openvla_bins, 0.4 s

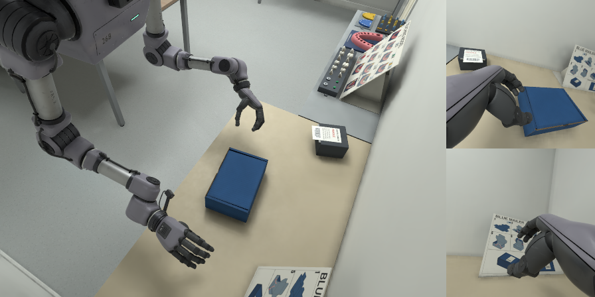R -53 276 803, 79 55 25, 29 2 -96, 61, tips 15 9 125, 24 85 126, 5 85 125, -14 85 122, -36 85 109. L 86 -86 1061, -30 95 3, -95 -30 9, 47, tips 15 -16 125, 23 -78 125, 5 -78 125, -14 -78 121, -35 -78 109. Base. Camera 944, 3 -61 -79

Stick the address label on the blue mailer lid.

142 105 110 94 121 108 162 128 128 128 128 128 128 128 128 128 128 128 128 128 128 128 128 128 128 128 128 128 126 128 128 128 128 128 128 128 128 128 128 128 128 128 128 128 128 128 128
